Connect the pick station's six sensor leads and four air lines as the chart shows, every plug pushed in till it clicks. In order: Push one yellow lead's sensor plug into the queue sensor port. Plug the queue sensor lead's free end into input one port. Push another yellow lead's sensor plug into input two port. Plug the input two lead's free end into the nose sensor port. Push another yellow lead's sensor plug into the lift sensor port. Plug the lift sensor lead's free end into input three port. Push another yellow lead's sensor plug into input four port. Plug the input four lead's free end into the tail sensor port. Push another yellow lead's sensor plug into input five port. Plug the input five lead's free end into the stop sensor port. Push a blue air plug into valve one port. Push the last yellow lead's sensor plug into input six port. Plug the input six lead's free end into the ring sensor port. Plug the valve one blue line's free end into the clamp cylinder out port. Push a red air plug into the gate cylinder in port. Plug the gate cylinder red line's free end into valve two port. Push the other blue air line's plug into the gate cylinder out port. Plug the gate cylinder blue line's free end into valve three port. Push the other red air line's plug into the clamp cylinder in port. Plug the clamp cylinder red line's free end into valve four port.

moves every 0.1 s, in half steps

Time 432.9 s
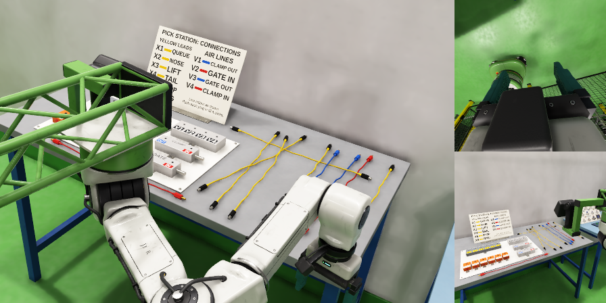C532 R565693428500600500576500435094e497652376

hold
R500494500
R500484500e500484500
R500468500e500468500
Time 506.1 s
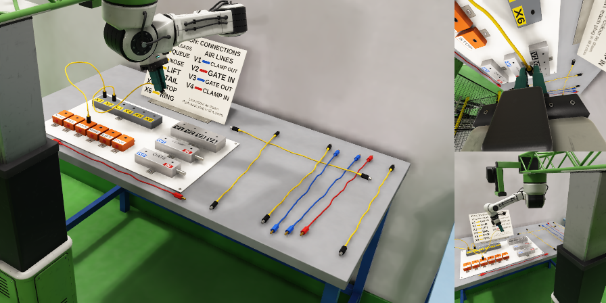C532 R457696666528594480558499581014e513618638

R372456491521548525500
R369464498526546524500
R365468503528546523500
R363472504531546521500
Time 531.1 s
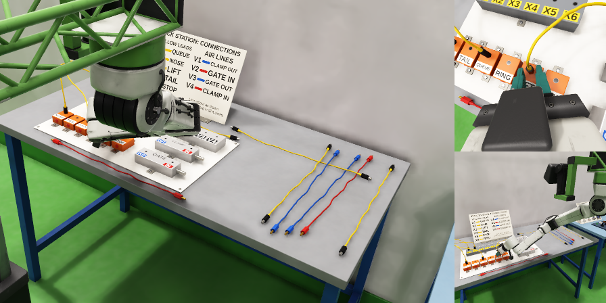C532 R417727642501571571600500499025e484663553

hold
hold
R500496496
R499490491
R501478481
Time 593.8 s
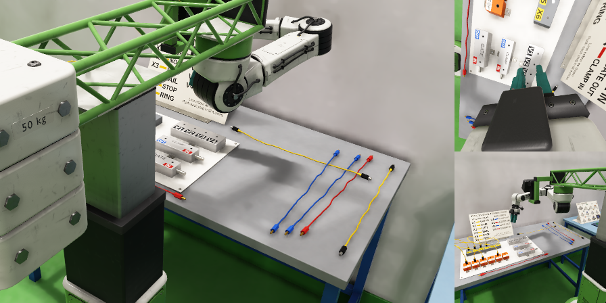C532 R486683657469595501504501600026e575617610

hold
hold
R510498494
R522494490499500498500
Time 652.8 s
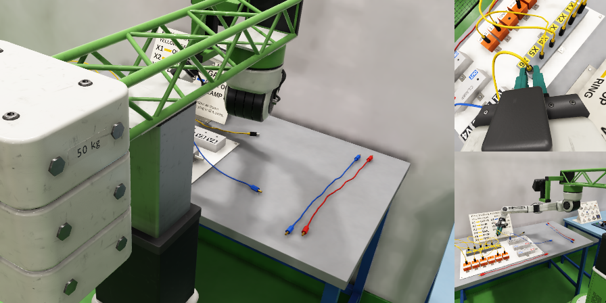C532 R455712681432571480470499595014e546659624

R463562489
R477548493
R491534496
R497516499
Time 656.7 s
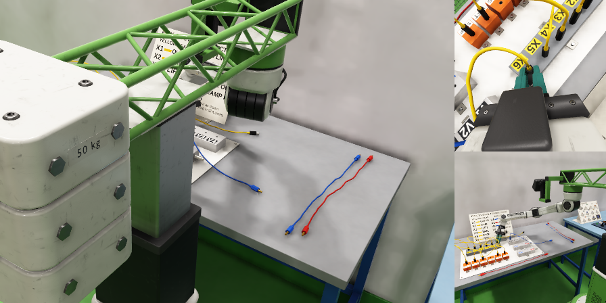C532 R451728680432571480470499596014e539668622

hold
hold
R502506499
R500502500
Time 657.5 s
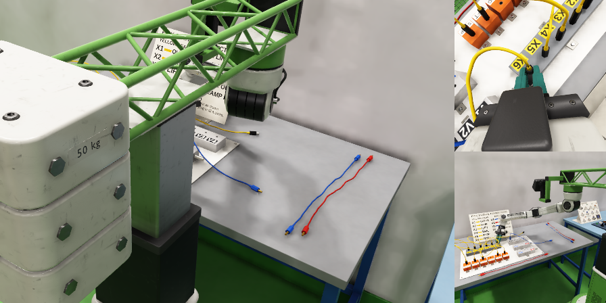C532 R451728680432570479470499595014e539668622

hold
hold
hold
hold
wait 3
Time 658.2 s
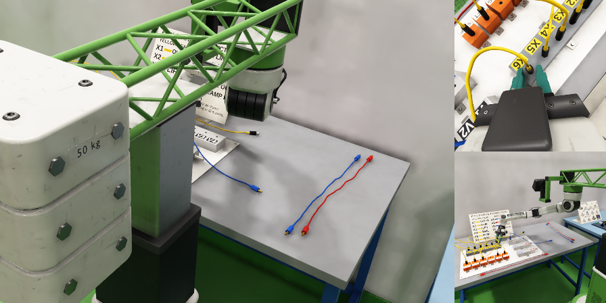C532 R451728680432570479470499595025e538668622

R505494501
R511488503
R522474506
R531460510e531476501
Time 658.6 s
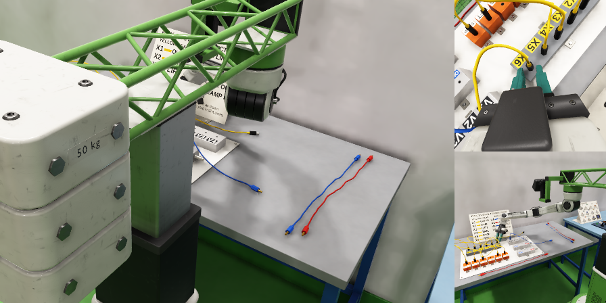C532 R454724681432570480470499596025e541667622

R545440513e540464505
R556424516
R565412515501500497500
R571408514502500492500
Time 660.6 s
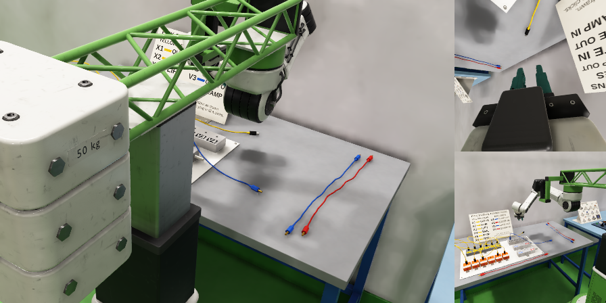C532 R522688660561573531455500589025e562609619

R503508501
R500504500502500496500
R500502500
hold
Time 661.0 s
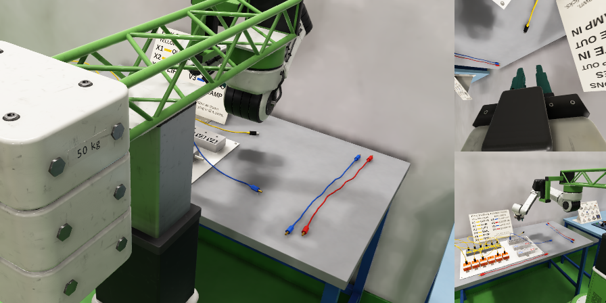C532 R522689661563570533454499589025e559610620

hold
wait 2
R507508505498506501500
R518518510498514501500
R534536522500526500500
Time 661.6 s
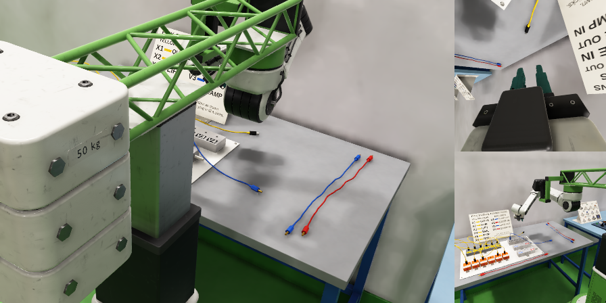C532 R523690661564571530457500590025e560612620

R549552532500536500500
R560566539500544500500e495552512
R562572538501546502500
R553578531501538502500
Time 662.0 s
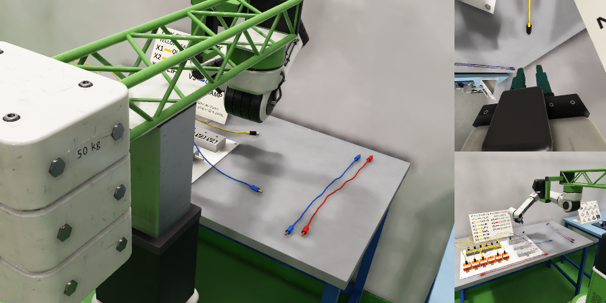C532 R535704669570571508488500599025e559623623

R544582520501526502500
R532584511500514500500
R523584503e492552502
R516582500e493544500
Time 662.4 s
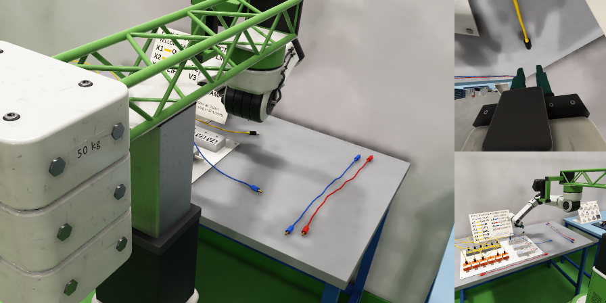C532 R543722672570571498501501600025e558637624

R514574501
R512560500
R507540500
R503526498
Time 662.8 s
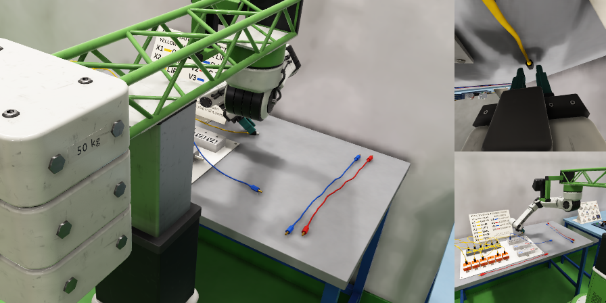C532 R545734673570571499501500600025e556645624

R502514499
hold
R500500500
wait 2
R500500500501500502474
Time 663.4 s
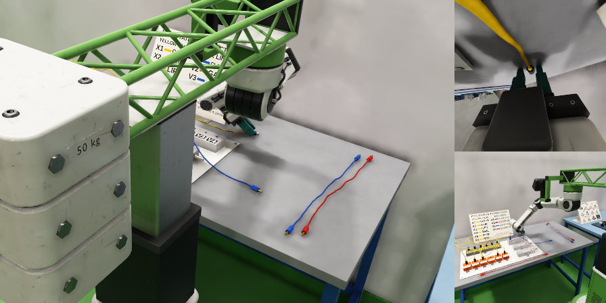C532 R546737672570571499501500600025e556647624

hold
R500498500500500500500
hold
hold
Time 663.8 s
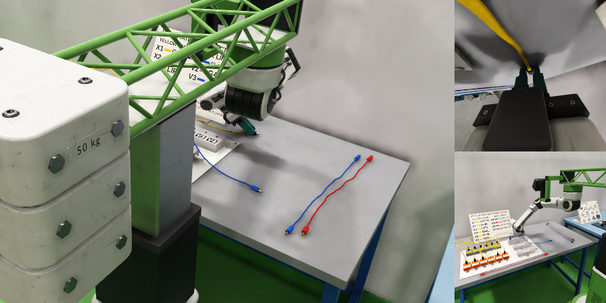C532 R545737672570572500501500600015e557647623

hold
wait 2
R499492498
R497482499
R494468501500502504500
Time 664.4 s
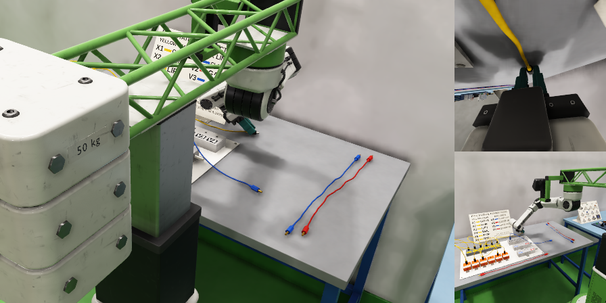C532 R545735672570572500501500600014e557645623

R490456503500504512500
R487446510501506522500e529456495
R483444515501510534500
R481448518503514549500
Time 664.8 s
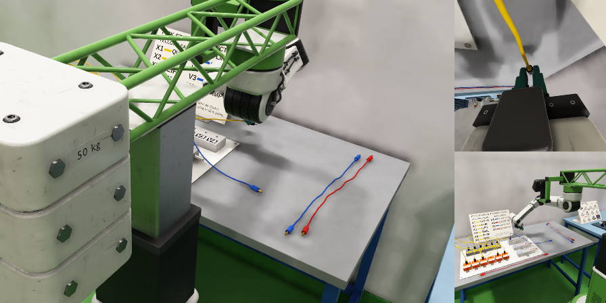C532 R542725674558582497505500600014e563638622

R481450523506518561500
R480458526508520569500e579490456
R477458528512520572500
R470458524514520568500
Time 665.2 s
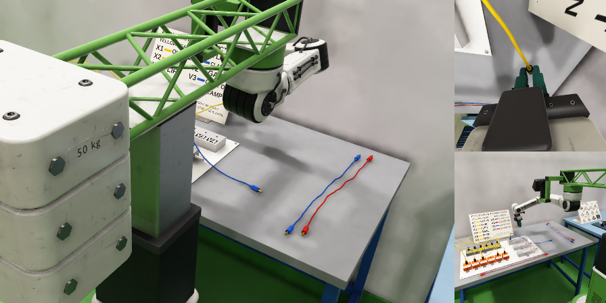C532 R538715680514599498519499598014e579635613

R463456519516520563500
R448448514515518554500e545522462
R431442505515518545500e530514473
R410438497511516535500e514506487
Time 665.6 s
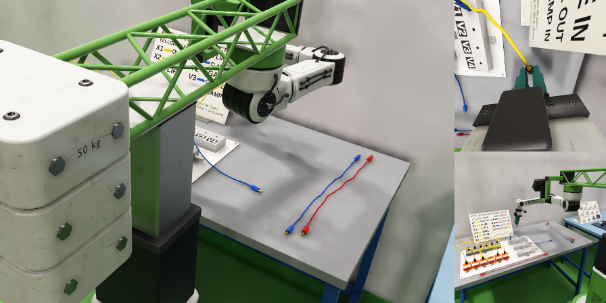C532 R527704683475596510533499595014e589639605

R396434489509514527500e500498500
R387430485508512521500e488490512
R386430483508510518500e481486518
R386430483508510518500e477486520
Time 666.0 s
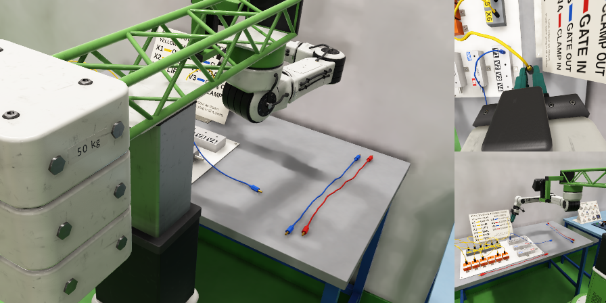C532 R504690680461590519542499591014e587637607

R385430482508512518500e471482526
R385428482508512518500
R385430482510512517500
R384436480509516516500
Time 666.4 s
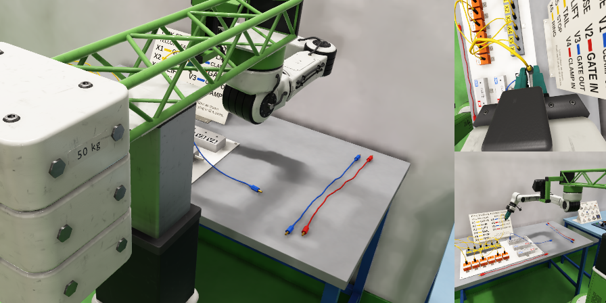C532 R480675676452583528550499587014e580634612

R385450474508520514500
R389470465509528511500
R393494456509536511500
R393518444507546508500
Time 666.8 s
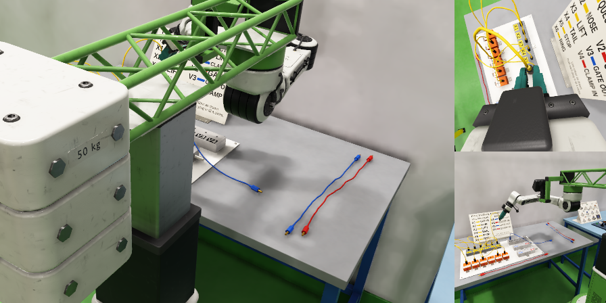C532 R456668669452577543566499575014e566635621

R395538436506554506500e376530545
R395546432505558504500e348532540
R397552431505560504500e324534529
R397554431505562501500e310532512
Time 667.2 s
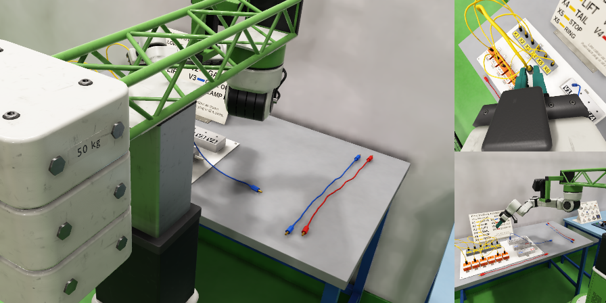C532 R434677655471574561590500543014e535642629

R399554430505562501500e304536490
R399554430504560500500e302528467
R402554432504558500500e313504450
R415554446504552500500e340498441
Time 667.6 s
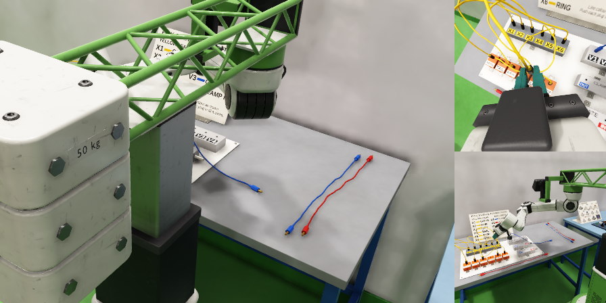C532 R415688642497572570600499505014e494647623

R431556466504544500500e376504438
R456564496503532501500e416506452
R478566522503520501500e452502470
R498570545501510502500e488518488
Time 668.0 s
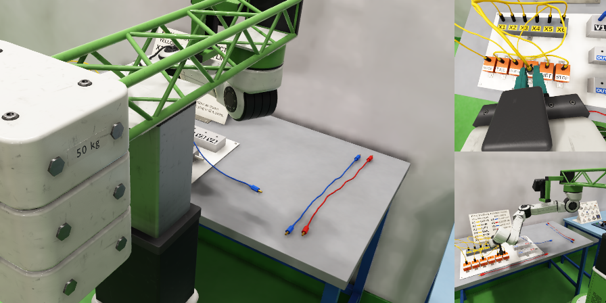C532 R402702638520569570597499474014e474647612

R509572555e506528499
R516570551498500501500e515530503
R514560540e510530501
R507548524e505526497
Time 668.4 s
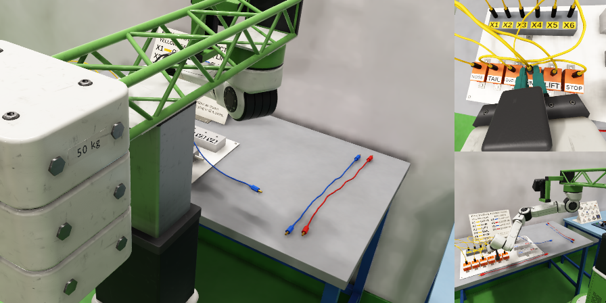C532 R404716648521569569596499472014e475653611

R503534512e502518496
R502518503
R503508501
R500502500
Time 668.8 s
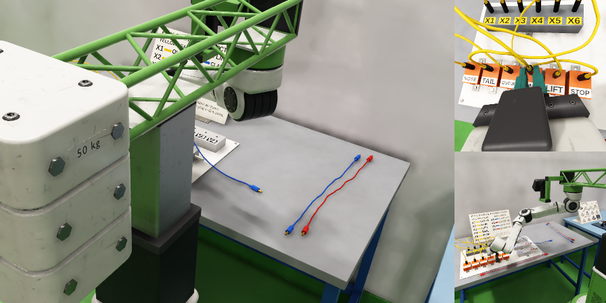C532 R405721650520569569596499472014e475656611

hold
hold
hold
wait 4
R502506499
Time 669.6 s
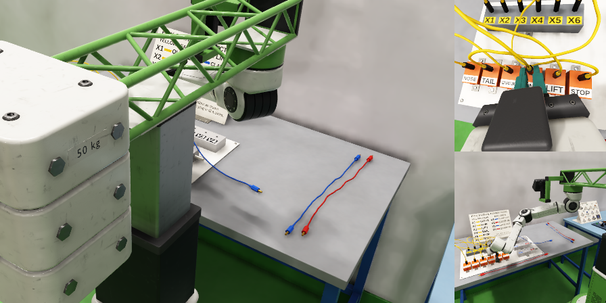C532 R404722650520569569596499472014e475656611

R502512499503500501500
R502512499
R500508500
R500508500
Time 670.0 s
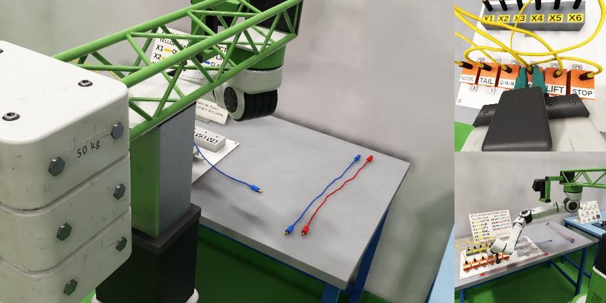C532 R405724650520569570596500472014e475658610

R500510500
R502508499
R502508499
hold
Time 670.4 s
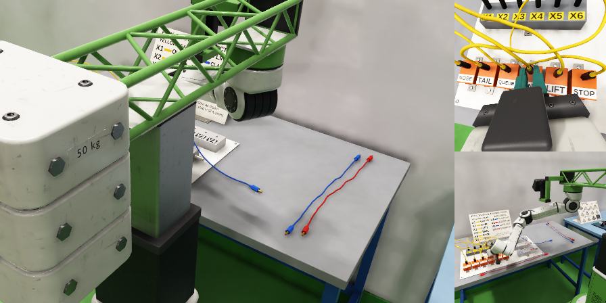C532 R405725650520568570596500473014e474659610

hold
hold
R500510500
R500516500
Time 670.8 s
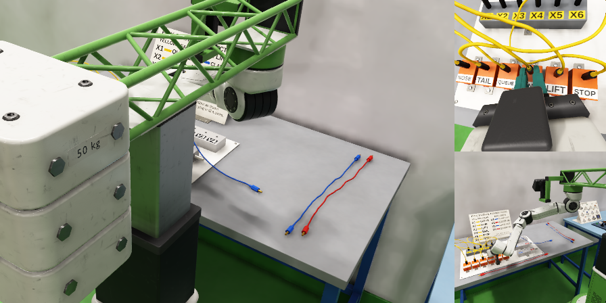C532 R405726650520568570596500472014e474659610

R500522500
R502526499
R502524499
hold
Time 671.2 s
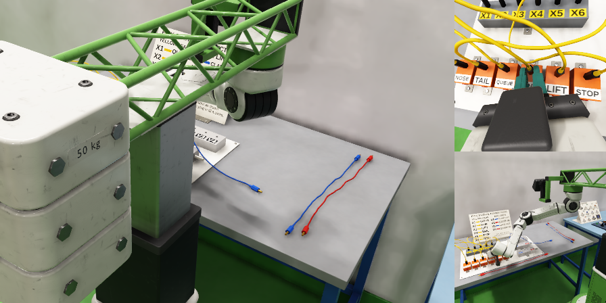C532 R405728650520567571596500472014e474661609

R502510499
R502504499
R502500499e500490504
R501496497
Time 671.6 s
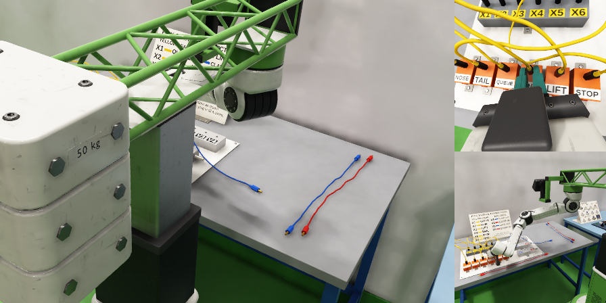C532 R405728650520568570596500473014e474660609

hold
hold
R500498500500500500500
hold
hold
hold
R500498500500500500511
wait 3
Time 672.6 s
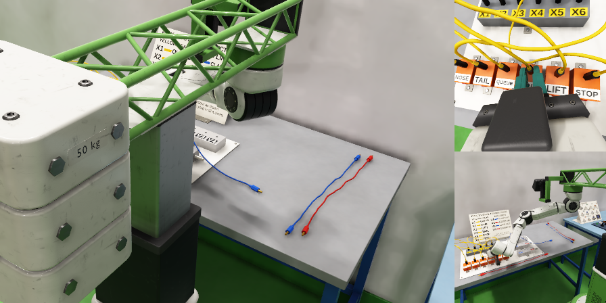C532 R405728650520569570596500473014e474659609

hold
hold
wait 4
R499502498
hold
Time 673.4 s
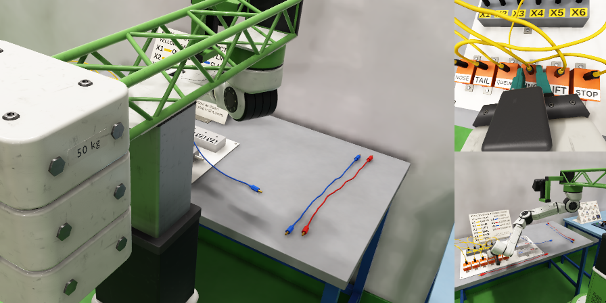C532 R405728650520569570596500473025e474659609

hold
hold
R500492496
R498484489
R495474475
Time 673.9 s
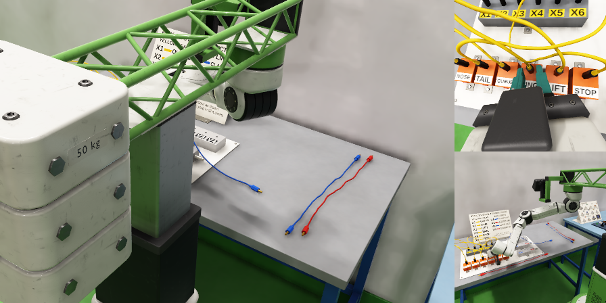C532 R404726649520568570596500473025e474659610

R491464461
R487448445e488474500
R484438433e485468497
R489438421496494500500e493470504
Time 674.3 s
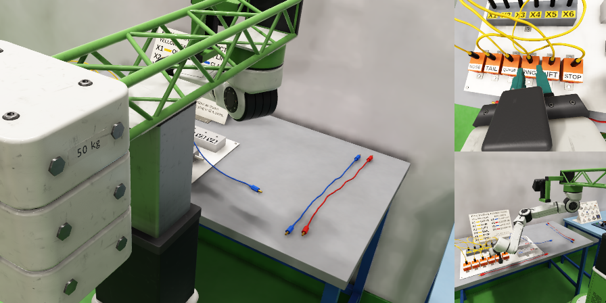C532 R402716638519569570596501473025e472654610

R499450410489486502500e507476512
R517468407481478504500e528460528
R535490401474470503500e550466538
R560510405464464502500e572492544
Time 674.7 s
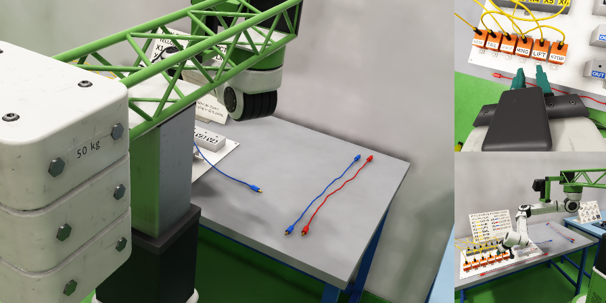C532 R404709621509575565599501485025e478647615

R579520410456464500500e594512547
R597520425452470498500e610518545
R610514438451476496500e626520542
R622508454448484494500e638522533
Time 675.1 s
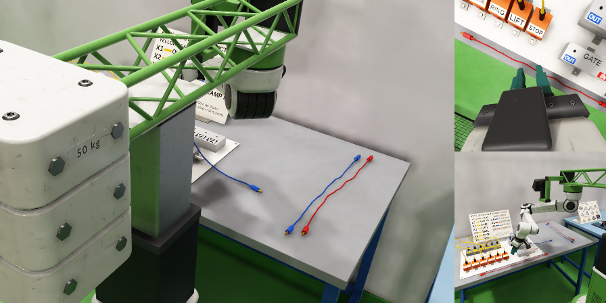C532 R424712602496593536599500511025e500650624

R629504464447490492500e648524523
R632500469447494492500e655520511
R636498471446494490500e656520497
R636500471446494490500e649520482
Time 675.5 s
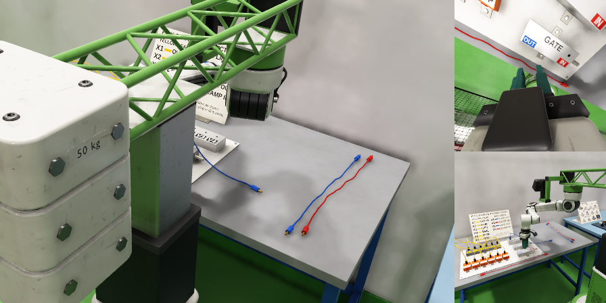C532 R452712595500600499598500518025e532655627

R635500470446496490500e643512472
R634498472446496487500e636512462
R634498475446494487500e622510454
R632502481452494489500
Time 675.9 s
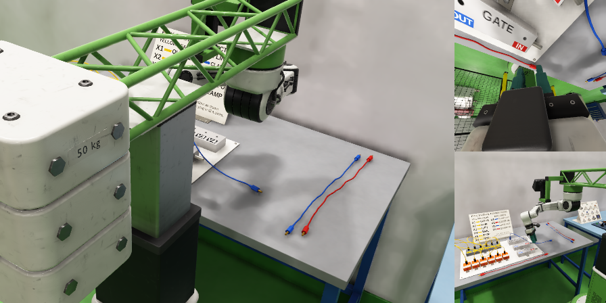C532 R480712589508592462598500522025e561657620

R633506490459494489500
R632510504464492491500
R630516517472490491500e580456458
R628522529480488493500e565446464
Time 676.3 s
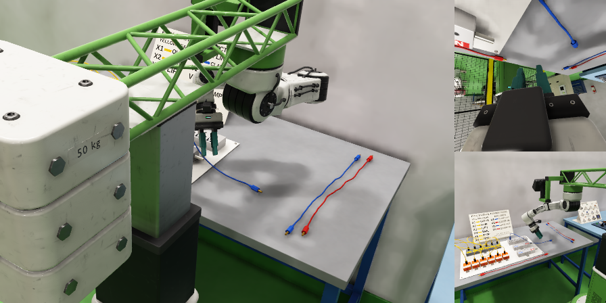C532 R508714590516579441596500527025e582655608

R625524536484488493500e551438472
R610524533488490495500e537454476
R591520528491492496500e527472479
R567516519494494497500e516476488
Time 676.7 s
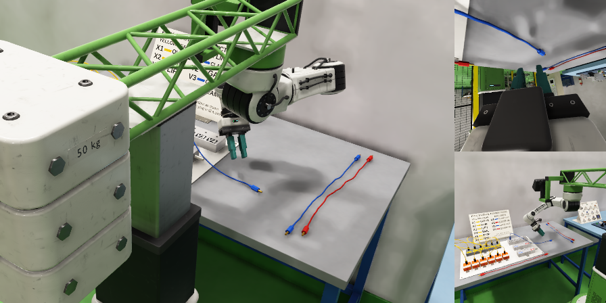C532 R531719596523572435594500534025e591645603

R547512512496496498500e503468501
R524508505e497470506
Re498486504
hold
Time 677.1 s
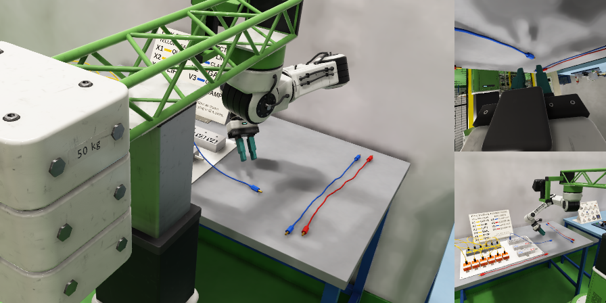C532 R537721598525571434593500536025e591640603

hold
hold
hold
hold
R501502495500492500500
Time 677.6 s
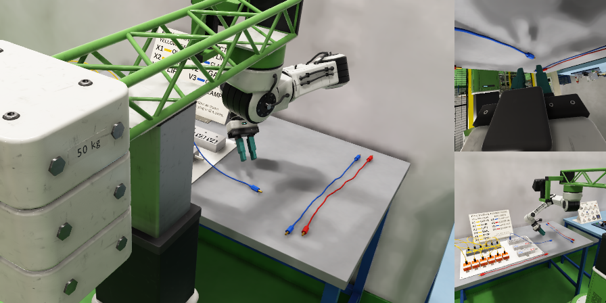C532 R537721598525571434593500536025e591640603

R504506486500484500500
R504510472500468500500
R506514462500456500500
R509522453500450500500
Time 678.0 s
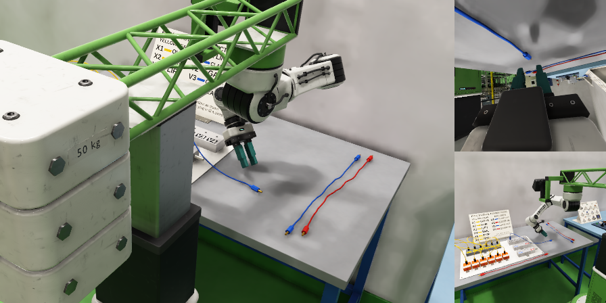C532 R538724592541571443581500559025e589642605

R516532451500452500500
R519538457500464500500
R519542466500476500500
R516540477
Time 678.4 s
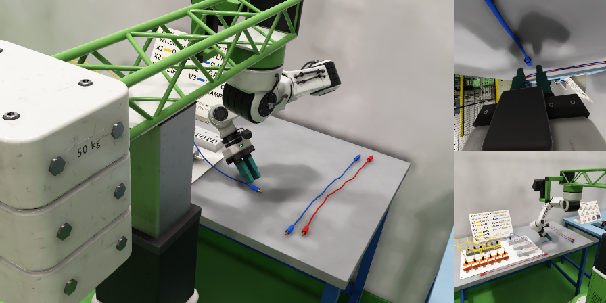C532 R542732583554571454565500576025e586648607

R514532487
R509522495
R503512498
R499504498
